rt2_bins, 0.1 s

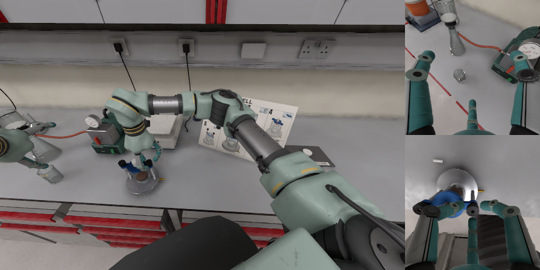R 492 23 139, 0 0 -100, -80 -61 0, 35, tips 0 -26 146, 22 13 146, -22 12 146. L 626 355 240, 79 19 -58, 48 -78 41, 142, tips 0 82 147, 71 -41 147, -71 -41 147. Base. Head -24 40. Camera 105 -32 551, 70 -31 -64, -41 -91 0

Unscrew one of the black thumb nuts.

0 128 127 127 128 128 83 201 128 131 128 126 126 128 132 126 128 128 128 128 128 128 128 0 128 128 128 128 128 128 128 128 128 128 128 128 128 128
